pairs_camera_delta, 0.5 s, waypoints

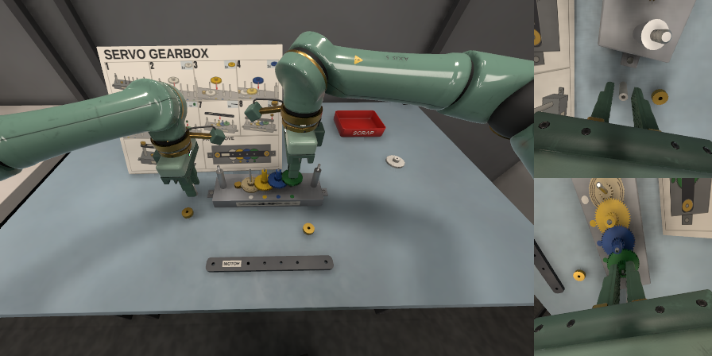R 58 -19 450, 0 66 75, -2 -75 66, 11. L -180 20 490, 0 66 75, 2 75 -66, 27. Base. Head -8 49. Camera 415, 0 -66 -75

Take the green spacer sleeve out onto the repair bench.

R: position x=+1 y=-15 z=-18 grip=-10 | L: position x=+4 y=-38 z=-45 rotation rx=+0.0 ry=+0.0 rz=-0.1 | base forward=+0 left=+0 turn_left=+0.0
